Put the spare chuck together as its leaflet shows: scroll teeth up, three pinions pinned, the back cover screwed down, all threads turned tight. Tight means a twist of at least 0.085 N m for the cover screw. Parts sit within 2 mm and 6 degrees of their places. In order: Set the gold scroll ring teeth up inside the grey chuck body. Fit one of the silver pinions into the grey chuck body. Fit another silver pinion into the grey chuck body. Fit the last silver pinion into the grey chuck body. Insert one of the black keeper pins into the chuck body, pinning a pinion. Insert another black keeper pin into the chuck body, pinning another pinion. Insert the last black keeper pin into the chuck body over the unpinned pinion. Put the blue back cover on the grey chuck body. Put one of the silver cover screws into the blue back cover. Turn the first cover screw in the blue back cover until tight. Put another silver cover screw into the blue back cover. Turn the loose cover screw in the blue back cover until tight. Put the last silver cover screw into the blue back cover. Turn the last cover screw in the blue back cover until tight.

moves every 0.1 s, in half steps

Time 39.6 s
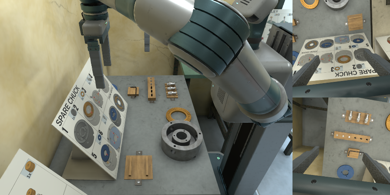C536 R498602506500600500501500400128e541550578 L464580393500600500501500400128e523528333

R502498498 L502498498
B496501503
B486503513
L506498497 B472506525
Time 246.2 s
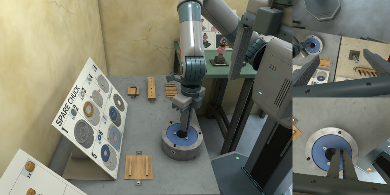C536 R535644397500600500575500566009e543530468 L553560338500600500532500405128e625522304

R503496504500416500509
R503498504500366500500
R500500502498348500500
R500500502498342500500e456560529
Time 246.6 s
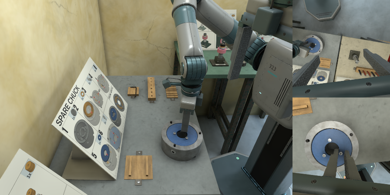C536 R535643397501600500517500599018e538536472 L553560338500600500532500405128e625522304

R500498500498342500500
R500498502500342500500
R502498502500342500500
R500498502500342500500e468558517
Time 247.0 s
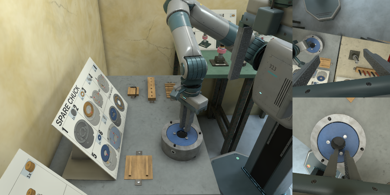C536 R535643397501600500435500576018e531545476 L553560338500600500532500405128e625522303

R500498502498340500500
R502498502498340500500
R502498502498340500500e475552512
R502500502500342500500
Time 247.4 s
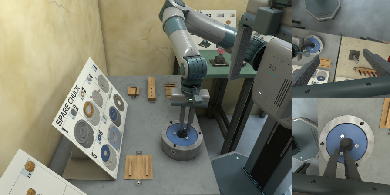C536 R535643397500600500400500498018e527554479 L553560338500600500532500405128e625522304

R502500502500342500500e481544507
R500500502500342500500
R500498502500340500500
R502498502500340500500e484542504
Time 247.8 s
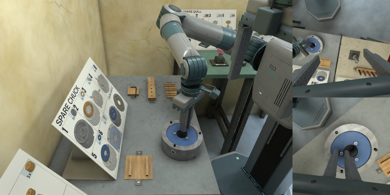C536 R535643397500600500438500422018e524560480 L553560338500600500532500405128e625522303

R502498502498340500500
R502498502498342500500e488536504
R502500502500342500500
R502498502500344500500
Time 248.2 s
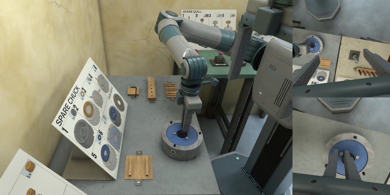C536 R535643397500600500520500402018e522566481 L553560338500600500532500405128e625522303

R500500502500346500500e490534501
R500498502500348500500
R500498502500350500500
R502498502500350500500e493530495
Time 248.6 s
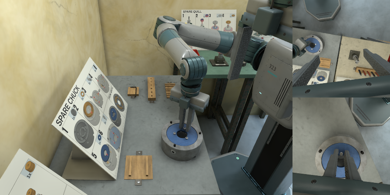C536 R535643397501600500587499450018e521572481 L553560338500600500532500405128e625522303

R502498502500366500500
R502500502498408500500
hold
hold
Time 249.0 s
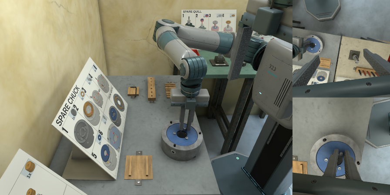C536 R535643397501600500600499497018e520575481 L553560338500600500532500405128e625522304

hold
hold
R502498502500546502482
R502498502502592500500e504482497
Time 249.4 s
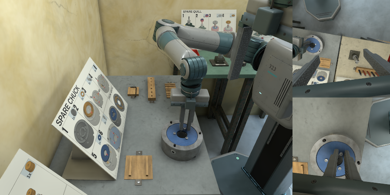C536 R535643397500600500599500488009e520575481 L553560338500600500532500405128e625522304

R502498502502632500500
R502498502500646500500
R500500502500650500500e508472499
R500500502500650500500
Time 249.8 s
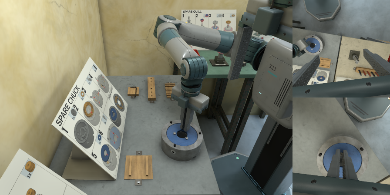C536 R535643397500600500561500421008e521571481 L553560338500600500532500405128e625522303

R500500502500654500500
R500500502500656500500e510468497
R500500502502658500500
R501500504502658500500
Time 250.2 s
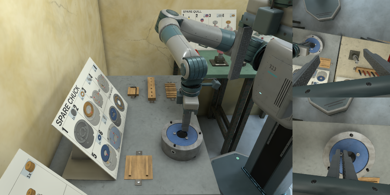C536 R535643397501600500480500402008e523565481 L553560338500600500532500405128e625522304

R501500504502660500500e511464494
R501500504500660500500
R501500504502660502500
R501500504502658500500e517458490
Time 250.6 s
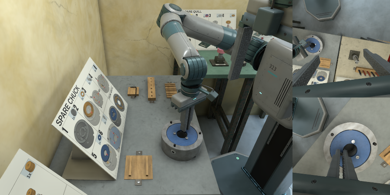C536 R535643397500600499412500453008e524559480 L553560338500600500532500405128e625522303

R501500506502658500500
R501500506502658500500
R501498506502660500500e522454487
R503498506502660500500
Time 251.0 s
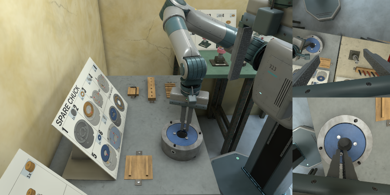C536 R535643397501600499408501538008e528552479 L553560338500600500532500405128e625522303

R503498506502660500500
R503498506502660500500e529448478
R503498506502658500500
R503498506502658500500
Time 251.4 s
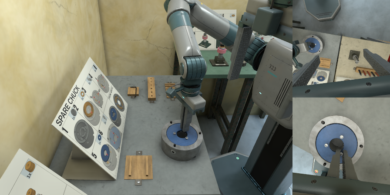C536 R535644397500600499471501596008e532544476 L553560338500600500532500405128e625522304

R505498503502658500500
R505498503502660500500e541442464
R505498503502660500500
R505498503502656500500
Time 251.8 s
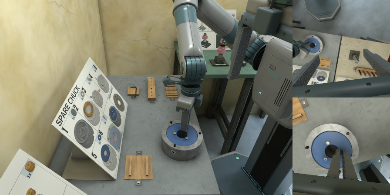C536 R535644397500600499555501583008e539534472 L553560338500600500532500405128e625522303

R505498503502590500500
R505498503502494500510
R504498501500410500509
R503498504500362500500
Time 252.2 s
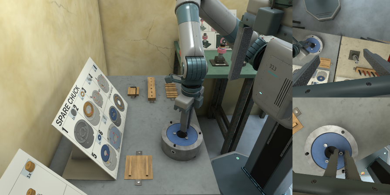C536 R535643397500600500555500584017e541532470 L553560338500600500532500405128e625522303

R500498502500346500500e454562531
R500500502500342500500
R500500502500342500500
R502498502500342500500e463560522
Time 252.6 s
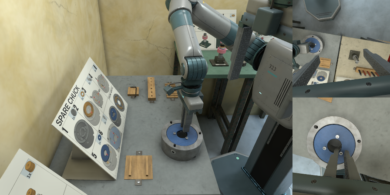C536 R535644397500600500472500596017e534542475 L553560338500600500532500405128e625522303

R500498502498340500500
R502498502498340500500e470554516
R502500502500340500500
R500498502500342500500
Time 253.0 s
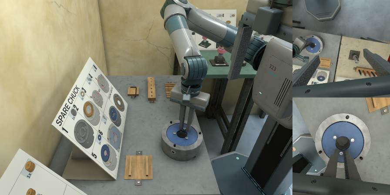C536 R535644397500600500408500539017e529550478 L553560338500600500532500405128e625522303

R500498502500342500500e477550509
R500498502500342500500
R502498502500340500500
R502500502500340500500e482546505
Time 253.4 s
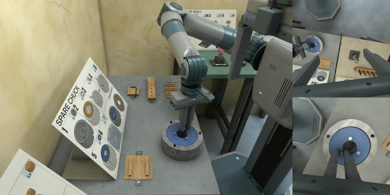C536 R535643397500600500411500454017e525558480 L553560338500600500532500405128e625522303

R502500502500340500500
R502500502500342500500e486540504
R502498502500342500500
R502498502500342500500e488538502
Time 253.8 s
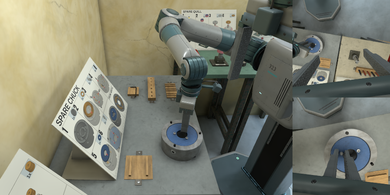C536 R535644397500600500479500402017e523564480 L553560338500600500532500405128e625522303

R502498502500342500500
R500498502500344500500e490534499
R500498502500346500500
R500498502500348500500
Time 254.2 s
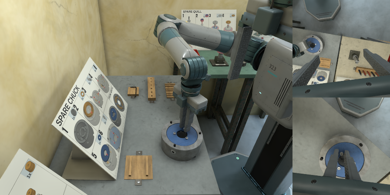C536 R535643397500600500561500420017e521570481 L553560338500600500532500405128e625522303

R502500502500348500500e493528497
R502500502500348500500
R502500502500392500483
R502498502500478500500
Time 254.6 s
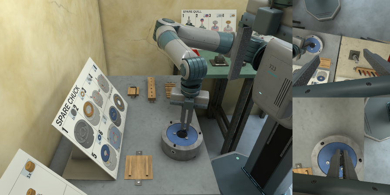C536 R535644397500600500598500482008e520574481 L553560338500600500532500405128e625522303

R502498502500564500500
R502498502500620500500e506478497
R502498502500644500500
R500498502500650500500
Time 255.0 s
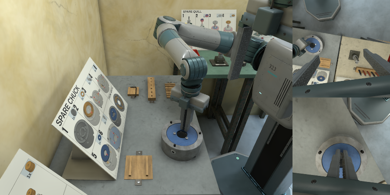C536 R535644397501600500570500429008e521572481 L553560338500600500532500405128e625522303

R500498502500652500500e508472497
R500500502500654500500
R500500502500656500500
R500500502502658500500e511464494
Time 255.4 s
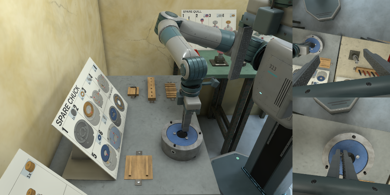C536 R535644397501600500504499400008e522567481 L553560338500600500532500405128e625522303

R499500504502658500500
R499500504502660500500
R501498504502660502500
R501498504502660502500e515460492
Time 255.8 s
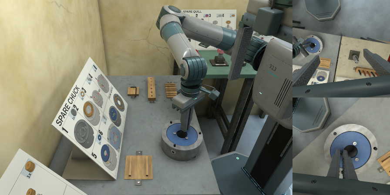C536 R535644397501600500419500442008e524561480 L553560338500600500532500405128e625522303

R501498506502660502500
R501498506502660500500e519454489
R501498506502658500500
R501498506502658500500
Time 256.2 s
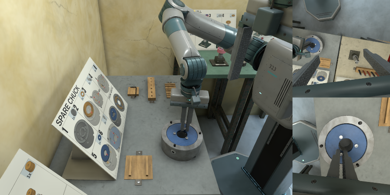C536 R535644397501600499403501526008e527554479 L553560338500600500532500405128e625522304

R503498506502658500500e524452484
R503498506502660500500
R503498506502660500500
R505498505502660500500e531446475
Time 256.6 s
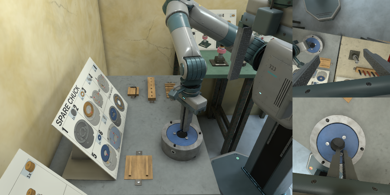C536 R535644397500600499458501591008e531546477 L553560338500600500532500405128e625522304

R505498505502660500500
R505498505502658500500
R505498503502652500500
R500498502500470500500e490514503
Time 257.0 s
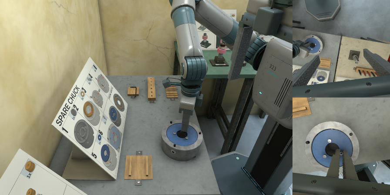C536 R535644397500600500540500591009e536537473 L553560338500600500532500405128e625522303

hold
hold
hold
hold
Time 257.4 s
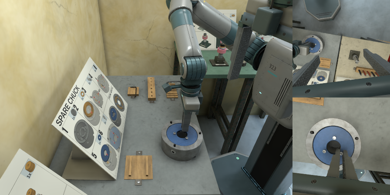C536 R535644397501600499499501600008e534541475 L553560338500600500532500405128e625522303

R500498502500458502510
R500498502501424504509
R500500502500394502500
R500500502500382502500
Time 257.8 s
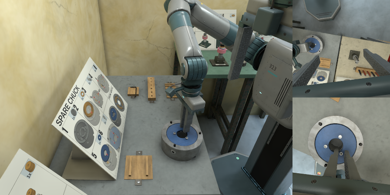C536 R535644397500600500460500592017e532544476 L553560338500600500532500405128e625522303

R500500502500378500500e478542513
R502498502500376500500
R502498502500376500500
R502498502500390500483
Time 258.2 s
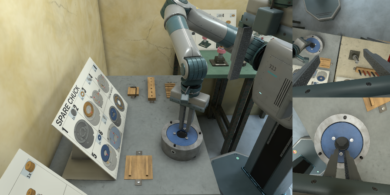C536 R535644397500600500411500546017e529550478 L553560338500600500532500405128e625522303

R502500502500458500500
R502500502498538500500e503492495
R500500502498600500500
R500500502500630500500
